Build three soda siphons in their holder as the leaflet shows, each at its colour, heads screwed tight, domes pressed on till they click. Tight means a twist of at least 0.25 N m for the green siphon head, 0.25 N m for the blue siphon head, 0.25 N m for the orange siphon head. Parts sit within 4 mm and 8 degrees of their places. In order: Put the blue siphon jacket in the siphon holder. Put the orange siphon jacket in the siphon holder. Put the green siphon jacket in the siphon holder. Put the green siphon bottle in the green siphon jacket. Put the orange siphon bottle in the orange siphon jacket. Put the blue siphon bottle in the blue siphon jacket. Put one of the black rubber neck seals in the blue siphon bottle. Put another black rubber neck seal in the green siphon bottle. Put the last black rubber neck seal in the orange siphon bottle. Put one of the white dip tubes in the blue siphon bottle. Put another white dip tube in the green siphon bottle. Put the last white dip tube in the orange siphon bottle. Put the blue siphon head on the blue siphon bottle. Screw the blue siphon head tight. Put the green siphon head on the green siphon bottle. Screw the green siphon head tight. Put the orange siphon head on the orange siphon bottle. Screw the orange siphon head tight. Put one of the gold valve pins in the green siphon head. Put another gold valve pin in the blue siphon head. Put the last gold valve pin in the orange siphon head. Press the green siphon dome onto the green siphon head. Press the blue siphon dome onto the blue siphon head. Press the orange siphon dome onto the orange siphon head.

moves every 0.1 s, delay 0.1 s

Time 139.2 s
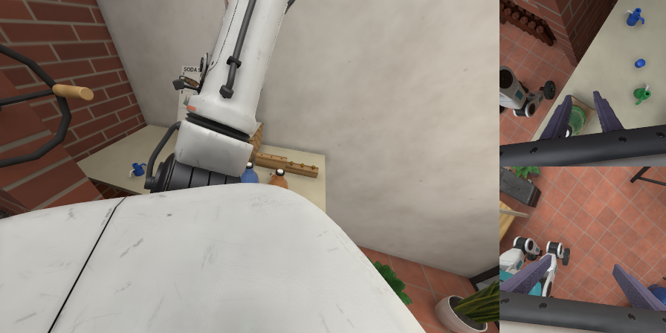C537 R564560152500600500519500402128e516511097 L452582375468594488466501594044e508476328 E579538

L445516520499506507500
L445516520499506507500
L445516520499506508500
L445516520499506508500e482529528
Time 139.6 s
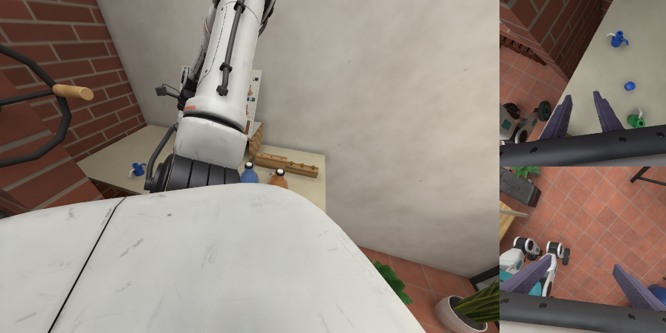C537 R564560152500600500519500402128e516511097 L425590385456589488475501597044e496488346 E579538

L445516520500506507500e481532527
L445516520500505507500e479534525
L445516520500505507500e477537523
L445516521500505507500e476542521
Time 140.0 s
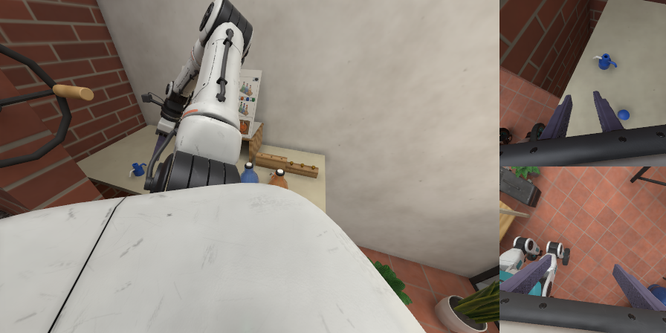C537 R564560152500600500519500402128e516512097 L403596392448585489482501598044e489499355 E579538

L445516521500505506500e476545517
L445515521501505506500e474550515
L448514520501504506500e472551510
L453513517501503505500
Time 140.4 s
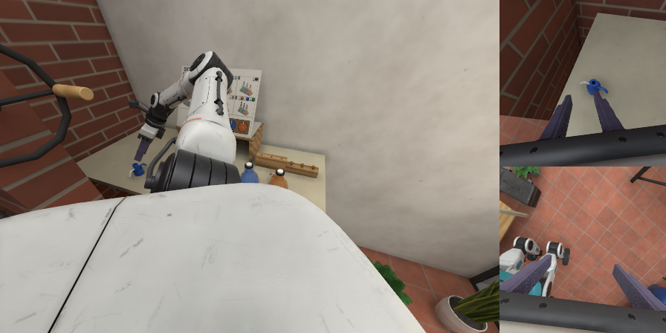C537 R564560152500600500519500402128e516511097 L379603401440580492488501599044e477519363 E579538

L465514513501503504500
L481515509501503502500
L491511505501502502500
hold
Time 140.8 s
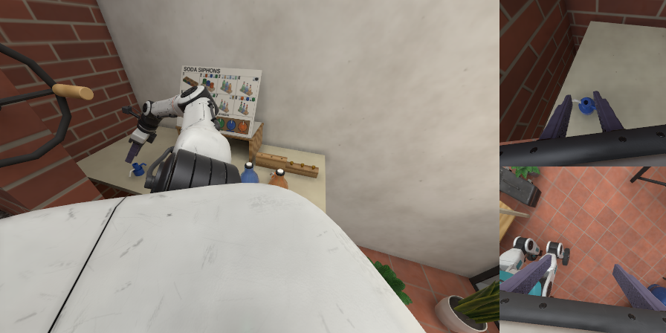C537 R564560152500600500519500402128e516511097 L366609405436577494492501600044e466538363 E579538

hold
L500500501
L500501501
hold
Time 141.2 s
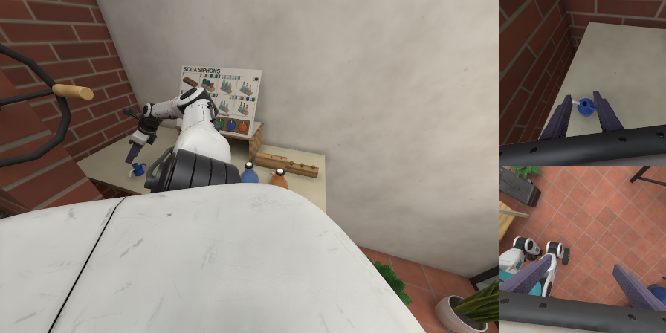C537 R564560152500600500519500402128e516511097 L366609406436577495492500600044e466538363 E579538

L500505501
L500514501
L500520501
L499520501
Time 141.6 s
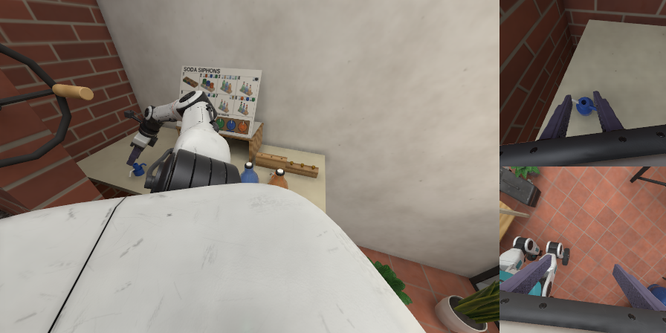C537 R564560152500600500519500402128e516511097 L366614406436577494492500600044e465539363 E579538

L499513501
L500506500
hold
hold
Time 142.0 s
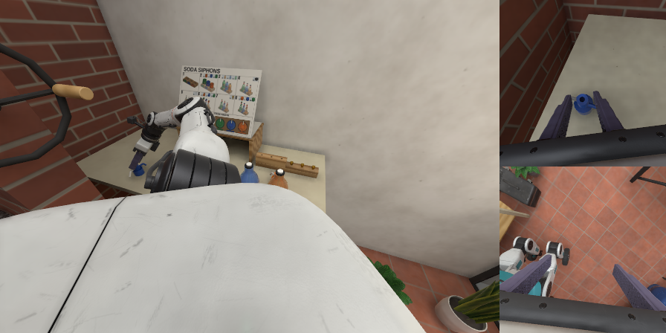C537 R564560152500600500519500402128e516511097 L366618406436576495492500600044e463543363 E579538

L500500500500500499467
hold
hold
hold
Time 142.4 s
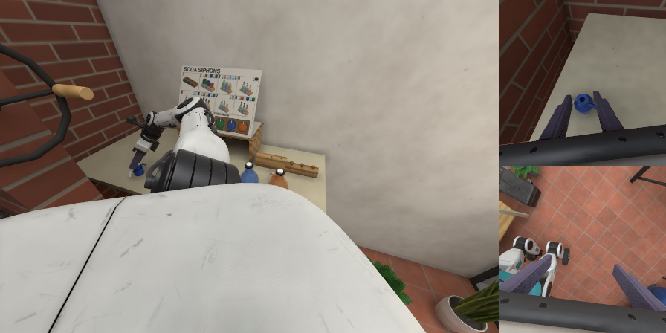C537 R564560152500600500519500402128e516511097 L366618406436577495492500600043e463543362 E579538

hold
hold
hold
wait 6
L501490500
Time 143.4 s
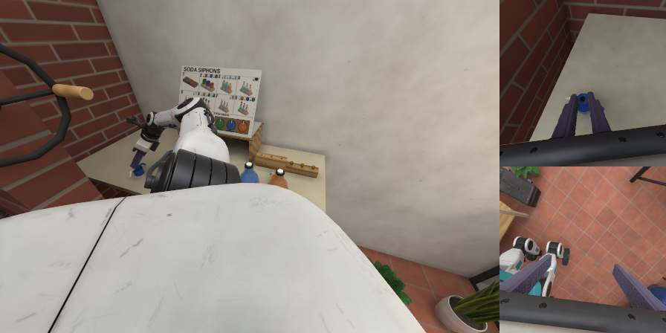C537 R564560152500600500519500402128e516511097 L366618406436577495492500600021e463543362 E579538

L503479499
L512472496501501501500e516462504
L523471491
L537473486500501500500
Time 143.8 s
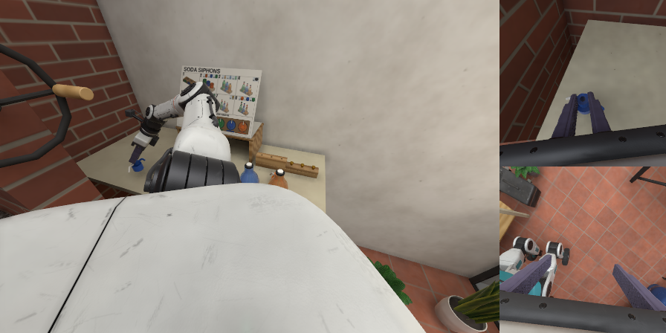C537 R564560152500600500519500402128e516511097 L370609405436577496493499600021e467535364 E579538

L547476484499501499500
L552478483499502499500
L552478483499502500500
L551477483499502500500
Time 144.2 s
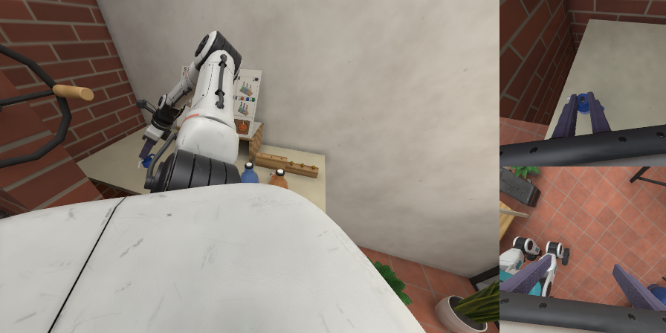C537 R564560152500600500519500402128e516511097 L393597397436577499497499600021e488507359 E579538

L550477482499502499500
L550478482499501499500
L550478482499501500500
L550477483499502500500
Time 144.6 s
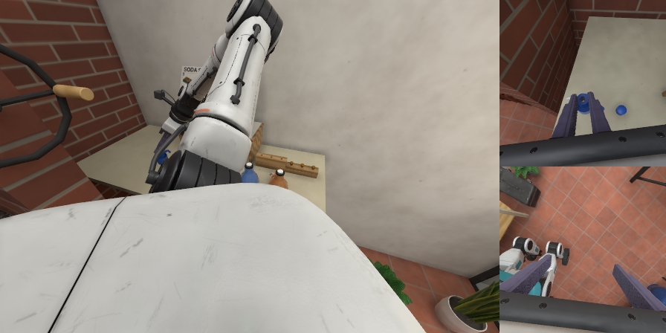C537 R564560152500600500519500402128e516511097 L413589390436577501501499600021e502497351 E579538

L550477483499502500500
L550477482499502499500
L550478482500502499500
L550477483500502500500
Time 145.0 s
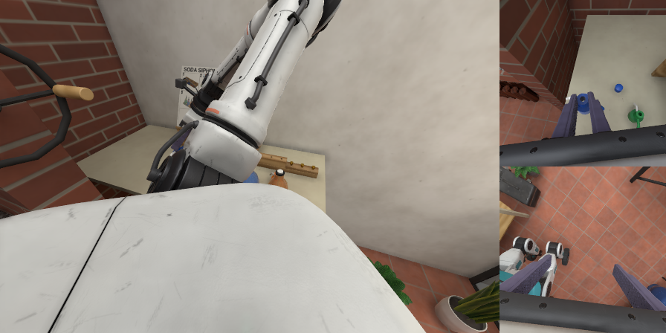C537 R564560152500600500519500402128e516511097 L438577381436577505506499600021e523486330 E579538

L550477483499502500500
L551478483499502499500
L551478483500502499500e523499453
L551477483500501500500
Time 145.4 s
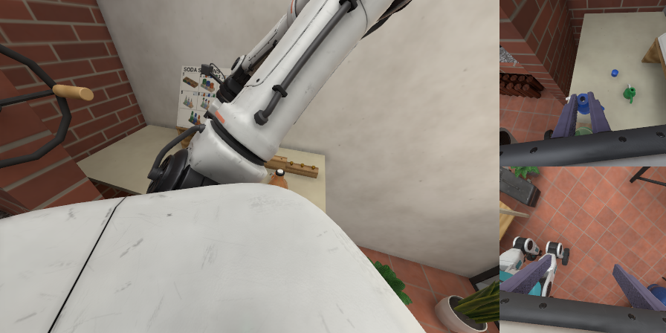C537 R564560152500600500519500402128e516511097 L457568375436577507510499599021e532484314 E579538

L551477484499501500500
L551477484499502499500
L551479483500502499500
L549484484500502499500
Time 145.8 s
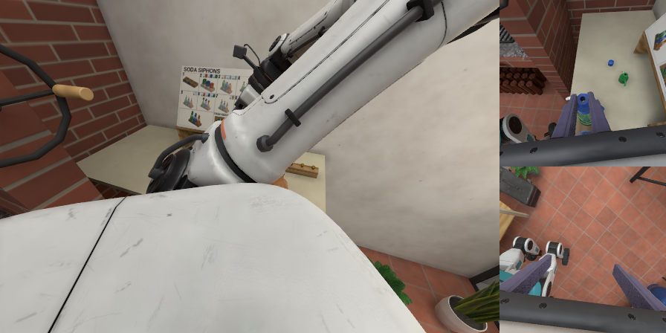C537 R564560152500600500519500402128e516511097 L482557366436576510515499599021e541485289 E579538

L545491486499502499500
L535508489e500502487
L524522493499501499500e496496498
L513524497e496494504
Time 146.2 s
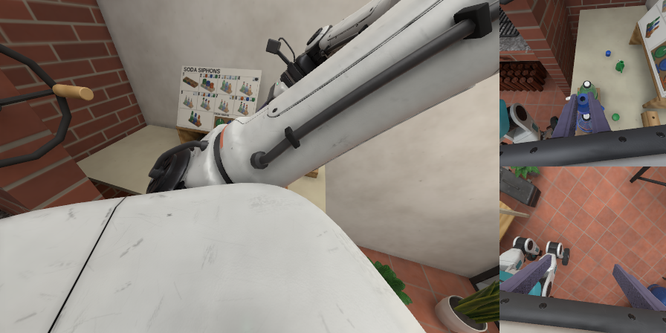C537 R564560152500600500519500402128e516511097 L496558361436576511517500599021e542487281 E579538

L506519499e499498505
L502511500e500500503
Le500500501
hold
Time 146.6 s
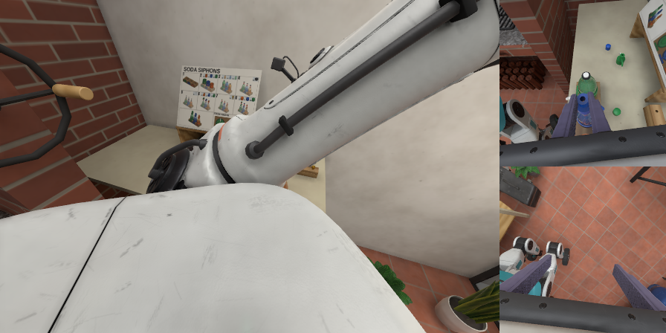C537 R564560152500600500519500402128e516511097 L498565361437577511518500598021e541486283 E579538

hold
L501508500
L501516500
L500516500
L500512499
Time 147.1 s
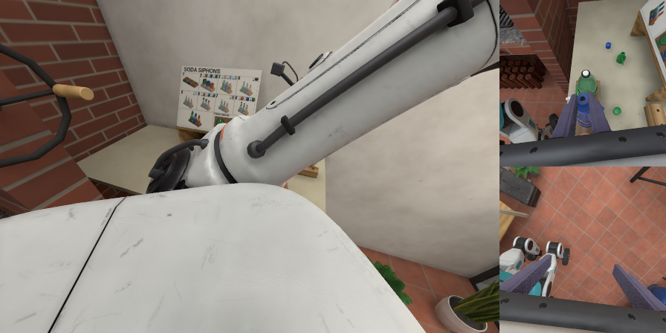C537 R564560152500600500519500402128e516511097 L499568361437577511517500598021e542487284 E579538

L500511499
L500511500
hold
hold
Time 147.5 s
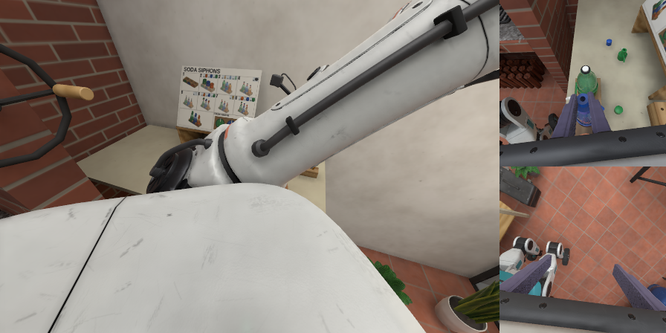C537 R564560152500600500519500402128e516511097 L499573361437577511518500598021e544489285 E579538

hold
hold
L500500500500500500500
hold
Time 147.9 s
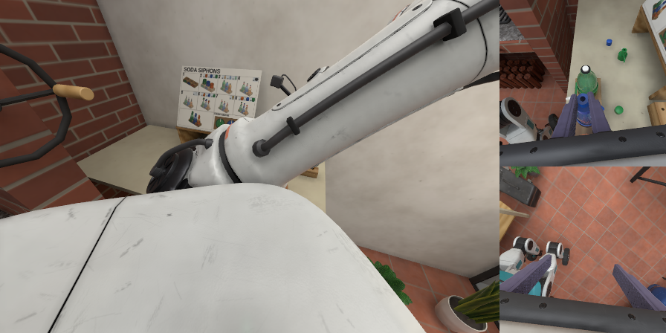C537 R564560152500600500519500402128e516511097 L499573361437577511518500598021e544490285 E579538

hold
hold
L500500501500500500515
hold
hold
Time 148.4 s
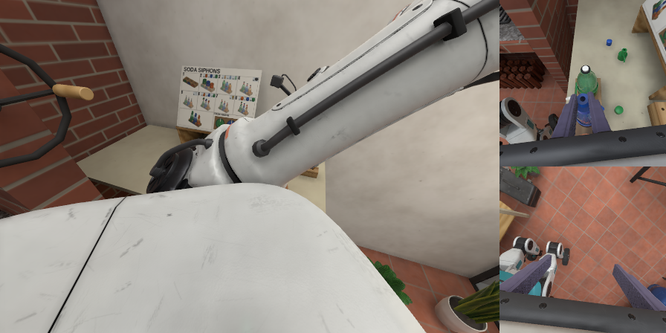C537 R564560152500600500519500402128e516511097 L499573361437577511518500598021e544490285 E579538

hold
hold
hold
L500500499500498499500
L498500499500490494500
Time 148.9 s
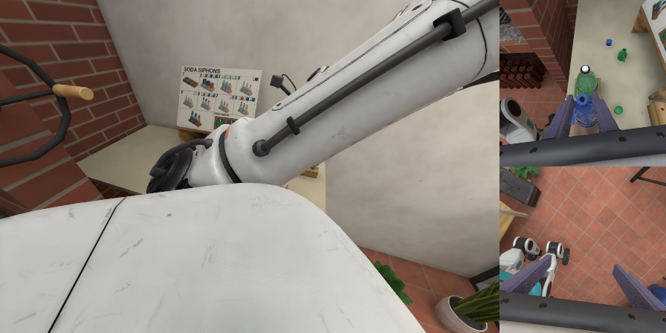C537 R564560152500600500519500402128e516511097 L499573361437577511517500598036e544490285 E579538

L496499500500480488500
L497500499501469486500
L499501498502461487500
L500501497504455488500
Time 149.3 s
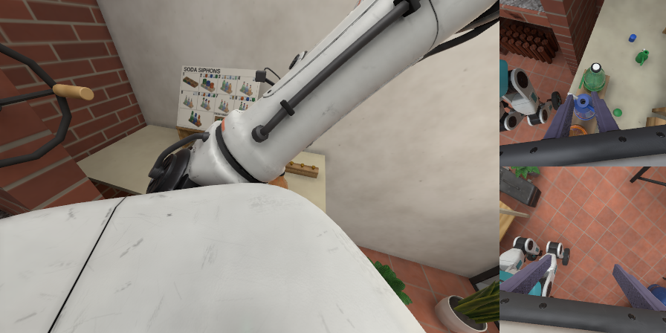C537 R564560152500600500519500402128e516511097 L498573360454588487472499596036e539485300 E579538

L501501497507452488500
L502502497509451489500e487494520
L502502497510451491500
L503501498512452494500
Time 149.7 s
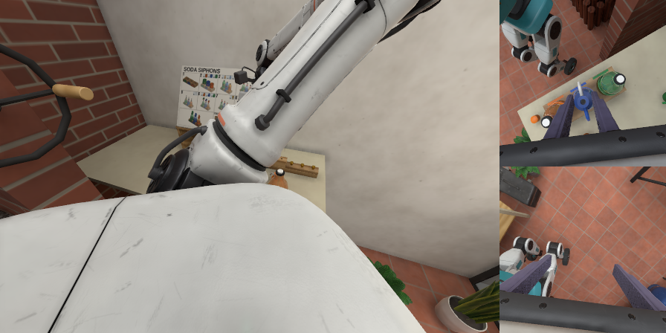C537 R564560152500600500519500402128e516511097 L498574359485596475414500550036e535484310 E579538

L503501500513452496500
L503501502514451499500
L502501503513451501500e516511485
L501501504511452503500
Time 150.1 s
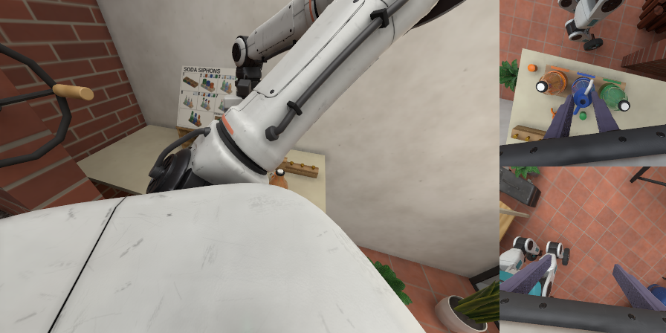C537 R564560152500600500519500402128e516511097 L500574359501600491403499477036e539487305 E579538

L499501504508451504500
L499501503504451503500
L500501501501451501500e513520504
L500501500500451500500
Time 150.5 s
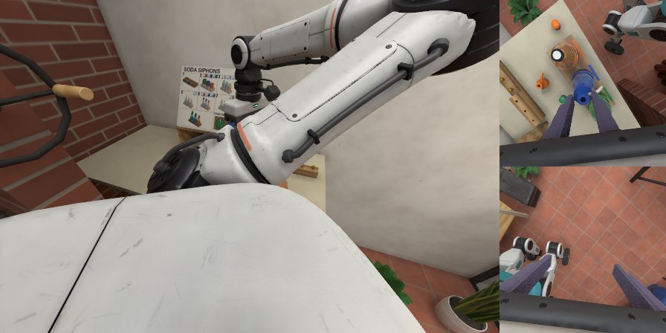C537 R564560152500600500519500402128e516511097 L499575361500600500437500422036e546495303 E579538

L499500499500451500500
L500500500499451500500
L500500500499451500500
L500500500500451500500e506517506
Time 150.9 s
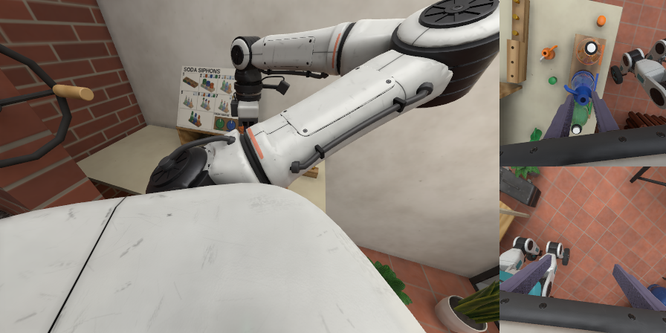C537 R564560152500600500519500402128e516511097 L499575361500600500508500400036e551504306 E579538

L500500500500451500500
L500500500500450500500
L500501500500451500500
L500501500500454500500
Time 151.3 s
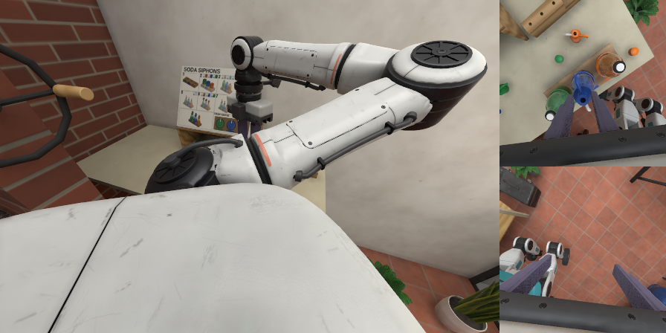C537 R564560152500600500519500402128e516511097 L499575361500600500580500440036e554515310 E579538

L500500500500458499500e502512506
L500500500500467499500
L500501500500477500475
L500502500500488500500
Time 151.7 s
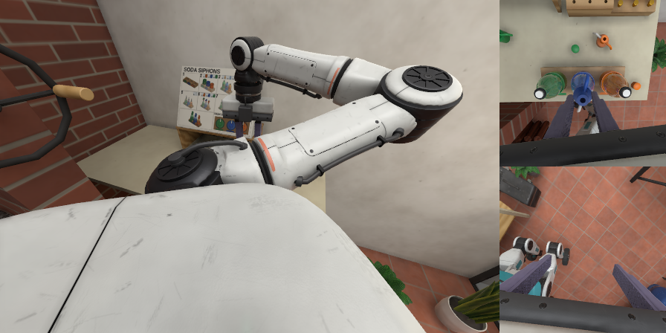C537 R564560152500600500519500402128e516511097 L499575361500600500599500484036e555519311 E579538

hold
hold
hold
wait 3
L500502500500510500500
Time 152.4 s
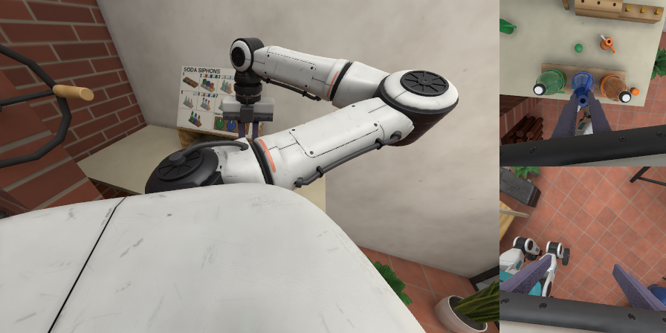C537 R564560152500600500519500402128e516511097 L499575361501600501600500491022e555520312 E579538

L500504500500521500500
L500505500499533500500
L500504500499542500500e498485494
L500504499500548500500e497482492
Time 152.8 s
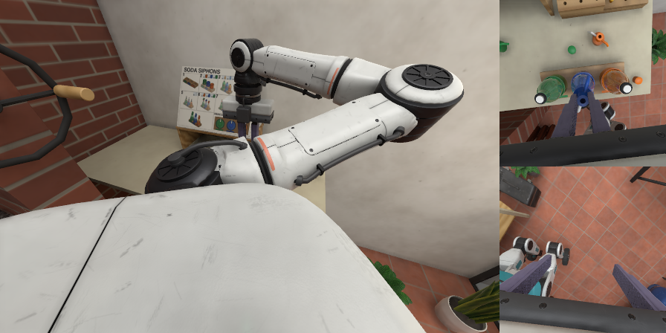C537 R564560152500600500519500402128e516511097 L499576361501600500592499462021e555518312 E579538

L500504499500552500500e496483493
L500504500500553501500e495483493
L500504500500553501500e494482493
L499504500500553501500e493481493
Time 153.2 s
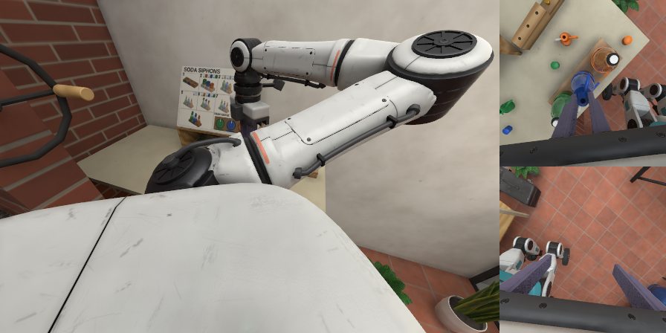C537 R564560152500600500519500402128e516511097 L500575361501600500541500409021e553509308 E579538

L499504500500553500500e492481494
L500504501500553500500e491481494
L500504501500553501500e490480493
L500504501500553500500
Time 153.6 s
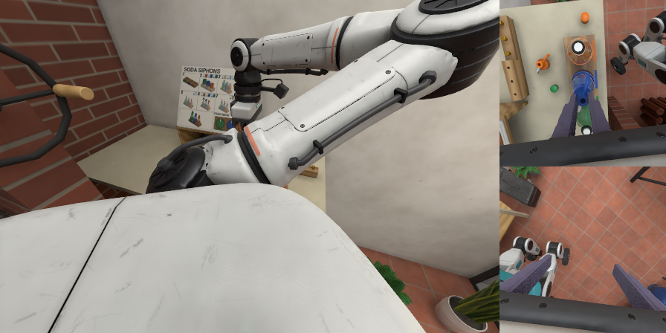C537 R564560152500600500519500402128e516511097 L499575361500600499454500411021e548498305 E579538

L499504500500553500500
L500504501500554500500
L500504501500554500500
L500504501500553500500e481476495
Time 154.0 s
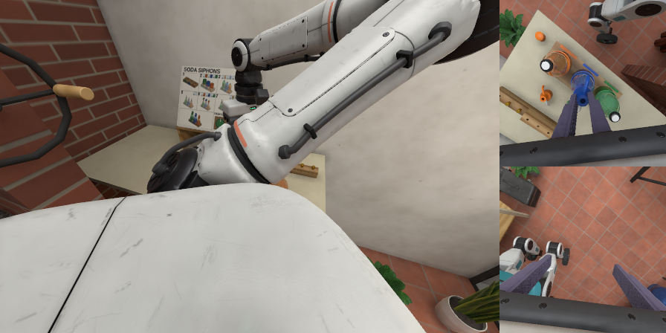C537 R564560152500600500519500402128e516511097 L499575361500600500404500472021e542489302 E579538

L500504501500553500500
L500504501500553500500
L500504501500553500500
L500504501500553500500
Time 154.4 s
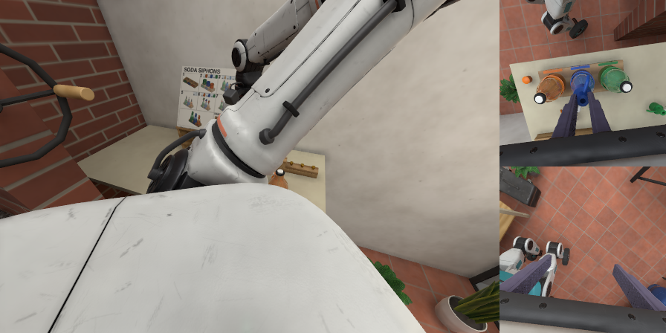C537 R564560152500600500519500402128e516511097 L499576361500600500409500541021e535481300 E579538

L500504501500553500500
L500504501500553500500e468479500
L500504500500553500500
L500504501500554500500e474486502
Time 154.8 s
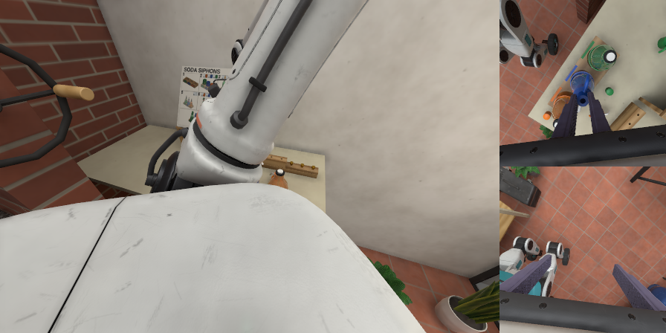C537 R564560152500600500519500402128e516511097 L499576361500600500466500594021e523472299 E579538

L500504501500554500500e486494502
L500504500500553500500e487495502
L500504500500552500500e477491503
L500504500500550500500
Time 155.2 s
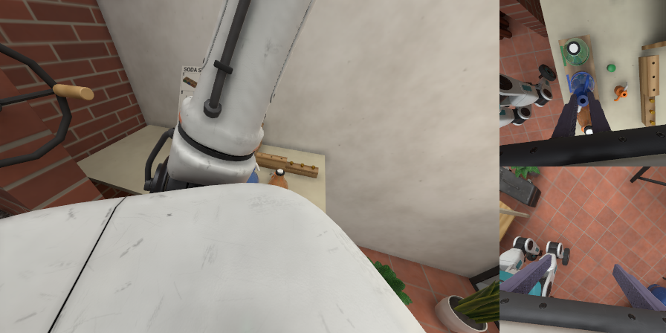C537 R564560152500600500519500402128e516511097 L499576361500600500553500585021e511466300 E579538

L500503500500546500500
L501502500500537500500
L501502500500527500500
L500502500500515500500
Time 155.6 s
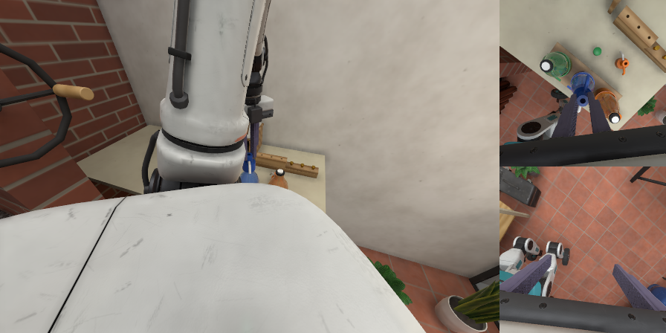C537 R564560152500600500519500402128e516511097 L499576361500600501592500538021e501463300 E579538

hold
hold
L500500500
hold
hold
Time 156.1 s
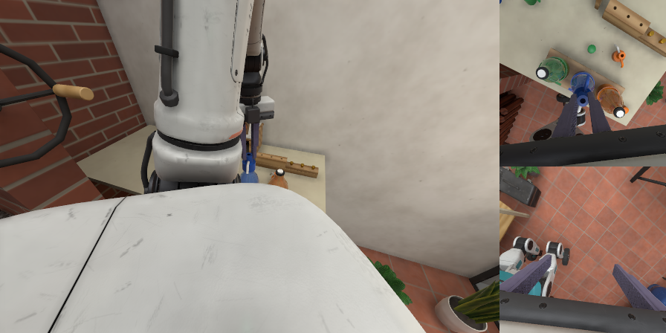C537 R564560152500600500519500402128e516511097 L499576361500600500595500530021e500463300 E579538

hold
L500500500500500500515
hold
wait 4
L500500500500499500500
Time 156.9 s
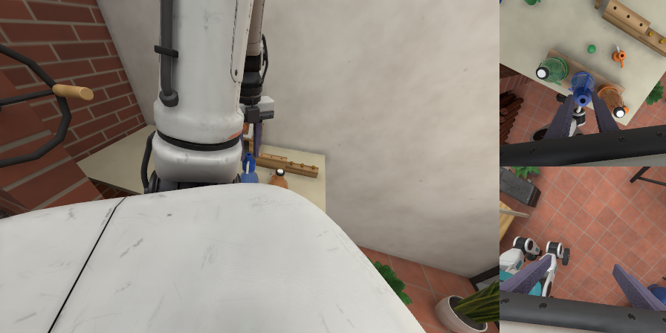C537 R564560152500600500519500402128e516511097 L499576361500600500595500530036e500463300 E579538

L500499500500492500500
L500498500500482500500
L500499500500470500500
L500500500500460500500
